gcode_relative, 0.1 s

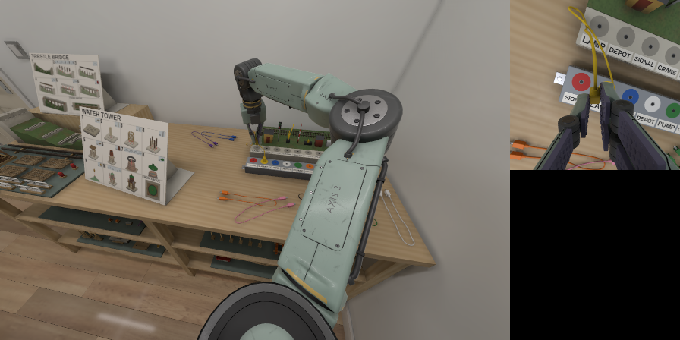R 825 99 157, 14 -7 -99, 30 -95 11, 11. Base. Camera 238 13 533, 72 11 -68, 15 -99 0

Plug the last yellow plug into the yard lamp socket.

G91 G1 X13.2 Y0.9 Z-1.4 A2.4 B-5.2 C-2.7 S0.0
